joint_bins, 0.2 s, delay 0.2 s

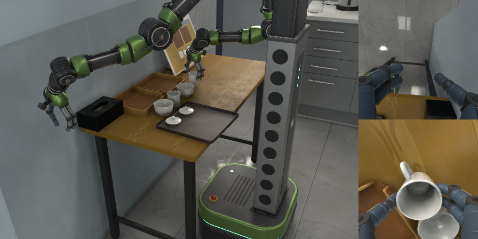R joints -23 -16 105 -31 -61 -128, 398 -139 76, -1 -1 -100, -94 35 0, 57, tips 0 -37 145, 12 38 147, -12 37 146. L joints 53 44 39 36 -65 116, 520 714 171, -2 -4 -100, 100 -1 -2, 52, tips 0 36 145, 12 -33 146, -12 -33 146. Torso joints 725. Base. Camera -438 1542 826, 43 -77 -48, -88 -47 -3

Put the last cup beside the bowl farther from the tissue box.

128 128 126 127 130 129 85 128 128 128 128 128 128 128 128 128 128 128 128 128 128 128 106 128 128 128 128 128 128 128 128 128 128 128 128 128
